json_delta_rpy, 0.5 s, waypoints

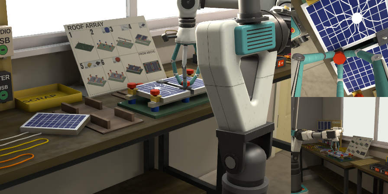R 465 -267 71, 0 0 -100, 59 -80 0, 24, tips 0 -18 199, 16 9 199, -15 11 199. Base. Camera -681 981 525, 71 -65 -29, -68 -74 0

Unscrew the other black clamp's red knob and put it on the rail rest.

{"arm": {"position": {"x": -0.6, "y": 0.3, "z": 2.8}, "rotation": {"roll": 0.0, "pitch": 0.3, "yaw": 71.8}, "grip": 0.05, "thumb": {"thumb_x": 0.0, "thumb_y": 18.9, "thumb_z": -6.5}, "index": {"index_x": -22.6, "index_y": -16.6, "index_z": -10.5}, "middle": {"middle_x": 21.4, "middle_y": -15.6, "middle_z": -9.5}}, "base": {"forward": 0.1, "left": -0.2, "turn_left": 0.0}}
